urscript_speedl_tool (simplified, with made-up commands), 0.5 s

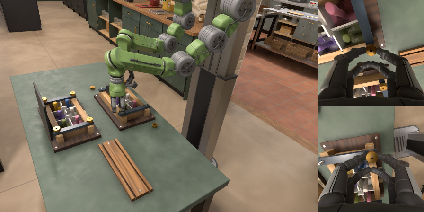R -143 610 1133, 0 100 0, 89 0 45, 19, tips 19 -15 147, 18 20 146, -18 7 143, -18 -7 143. L -141 607 863, 1 100 0, 27 0 -96, 19, tips 18 18 146, 18 -17 146, -18 -6 142, -18 5 142. Base. Camera 697, 5 55 83, 100 -9 0

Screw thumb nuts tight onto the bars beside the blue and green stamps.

right: speedl(in_tool([0.023, -0.028, 0.001, -0.01, 0.00, 2.16]), a=5)
right: rq_move(246)
right: set_thumb([0.000, 0.005, -0.001])
right: set_index([0.000, -0.004, -0.002])
right: set_middle([0.000, -0.004, -0.002])
right: set_ring([0.000, 0.007, -0.003])
left: speedl(in_tool([0.021, -0.034, 0.000, 0.00, -0.01, 2.15]), a=5)
left: rq_move(248)
left: set_thumb([0.000, 0.000, 0.000])
left: set_index([0.000, 0.000, 0.000])
left: set_middle([0.000, 0.000, 0.000])
left: set_ring([0.000, 0.000, 0.000])
set_base([0.000, 0.000, 0.000])
